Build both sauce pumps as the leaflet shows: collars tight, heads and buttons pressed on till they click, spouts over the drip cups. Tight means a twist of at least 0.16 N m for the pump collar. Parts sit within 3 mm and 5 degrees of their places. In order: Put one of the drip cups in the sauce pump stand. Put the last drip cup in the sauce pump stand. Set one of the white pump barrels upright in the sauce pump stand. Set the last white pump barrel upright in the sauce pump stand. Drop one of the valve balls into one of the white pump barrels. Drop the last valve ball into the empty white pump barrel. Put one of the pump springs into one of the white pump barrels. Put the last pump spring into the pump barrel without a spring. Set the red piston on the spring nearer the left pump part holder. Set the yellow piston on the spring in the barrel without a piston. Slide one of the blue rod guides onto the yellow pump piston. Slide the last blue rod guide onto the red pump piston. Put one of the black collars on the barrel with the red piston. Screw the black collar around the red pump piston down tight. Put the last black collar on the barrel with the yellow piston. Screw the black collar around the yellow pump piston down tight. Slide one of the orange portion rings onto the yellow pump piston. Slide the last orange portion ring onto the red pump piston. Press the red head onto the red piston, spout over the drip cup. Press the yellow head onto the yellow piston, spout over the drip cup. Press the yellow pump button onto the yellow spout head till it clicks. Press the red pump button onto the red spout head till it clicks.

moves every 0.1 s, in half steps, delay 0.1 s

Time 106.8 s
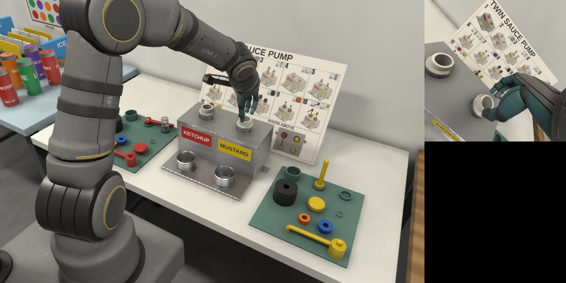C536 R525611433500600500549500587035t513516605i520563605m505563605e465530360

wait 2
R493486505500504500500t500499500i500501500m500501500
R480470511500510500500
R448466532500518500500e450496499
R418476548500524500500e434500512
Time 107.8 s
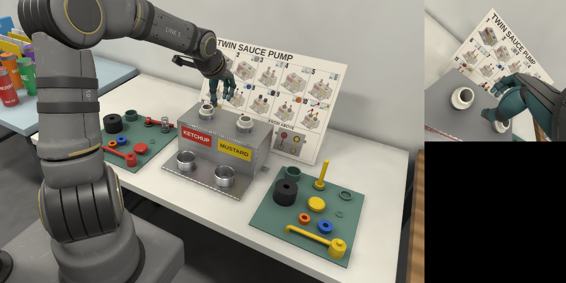C536 R506607444500600500566500575036t513515605i520564605m506564605e451530362

R386532570500532500500
R387538569500532500500
R390548566502534501500
R392556563502532501500
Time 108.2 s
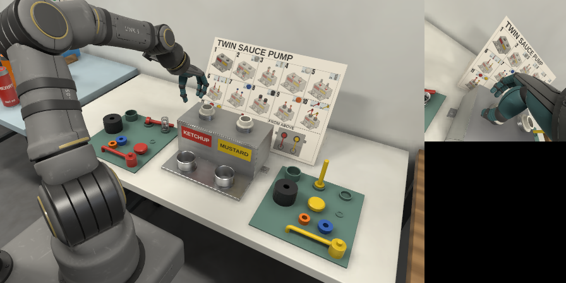C536 R486612456500600499579500561036t513515605i520564605m506564605e434539371

R398568560502532501500
R410578554500530500500
R435580539500526500500
R461572524500520500500
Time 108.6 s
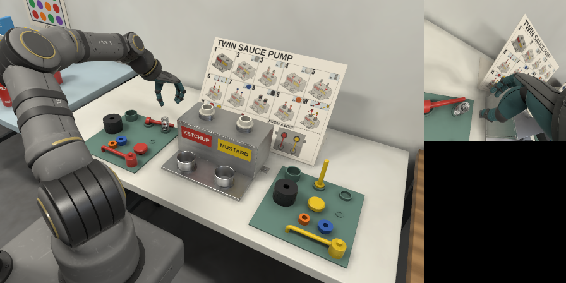C536 R469623466500600499589500545036t513515605i520564605m506564605e423554379

R484548510
hold
hold
hold
